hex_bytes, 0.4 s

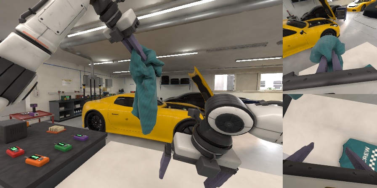R 133 280 279, -9 91 40, 98 17 -15, 128. L 1 -142 438, 53 50 68, 79 0 -61, 15. Base. Head 23 3. Camera 580, 0 5 100, 100 0 0

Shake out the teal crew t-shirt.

8E5775790979A80688000800800800800800800F04800800800800800
